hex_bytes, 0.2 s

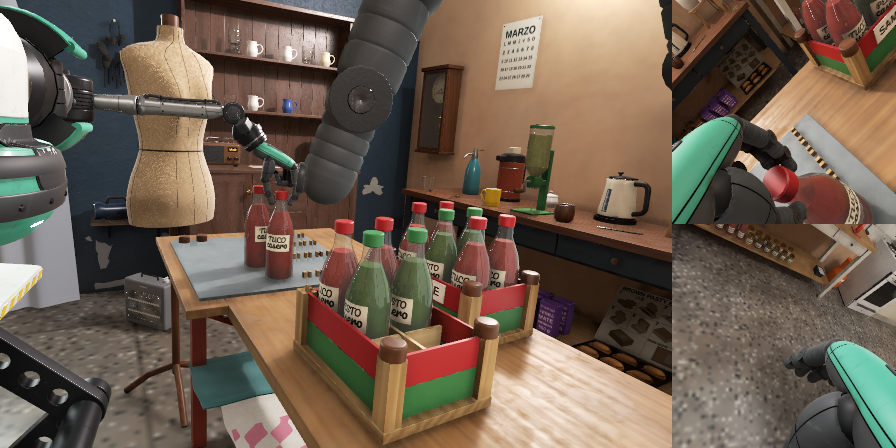R 57 9 120, -1 100 1, 100 1 -4, 96, tips 15 -12 123, 21 106 124, 4 106 125, -13 107 122, -28 104 102. L -121 164 1024, 4 100 0, -97 4 -24, 27, tips 15 -26 125, 23 -68 126, 6 -68 126, -10 -41 66, -21 -39 59. Base. Camera 368, 1 21 98, 100 -6 0

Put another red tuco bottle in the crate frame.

800800800800800800000800800800800800800800800800800800800800800800800800800800800800C9F8067D07DC7FB8027E98007F27EA8007FC7EF800800800800800800
